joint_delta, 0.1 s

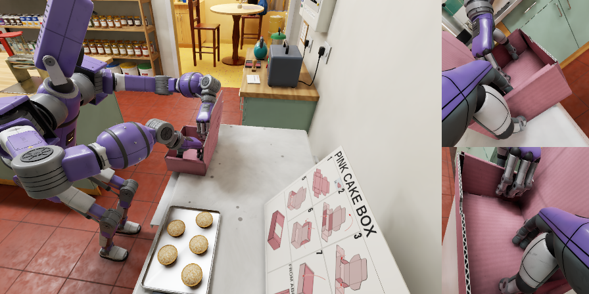R joints 133 40 -101 99 87 -46 14, 580 -57 17, 1 0 -100, 67 74 1, 59, tips 15 10 124, 21 84 125, 4 85 125, -12 87 122. L joints 106 32 -55 69 106 -82 -64, 600 97 28, 5 -16 -99, 8 98 -16, 17, tips 16 -32 122, 21 -64 125, 3 -64 125, -13 -65 121. Torso joints 296. Base. Camera 777 -663 593, -10 77 -63, 99 13 0

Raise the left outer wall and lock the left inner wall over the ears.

R489499492499491506501502t500499500i500500501m500500500r500500500 L521500469505489505516483t500493498i500510497m501506498r500501500 B500500500
